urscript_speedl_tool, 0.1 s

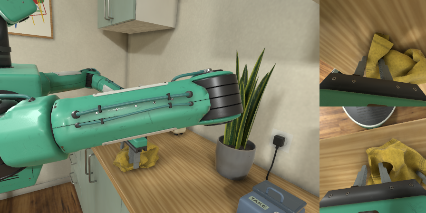R -70 409 673, 0 100 0, -55 0 84, 32. L -122 414 811, -5 99 -14, 95 0 -31, 34. Camera 436, 2 25 97, 100 -8 0

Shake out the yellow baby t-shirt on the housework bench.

speedl(in_tool([0.000, 0.000, 0.000, 0.00, 0.00, 0.00]), a=5) # right
rq_move(181) # right
speedl(in_tool([0.000, 0.000, 0.000, 0.00, 0.00, 0.00]), a=5) # left
rq_move(177) # left
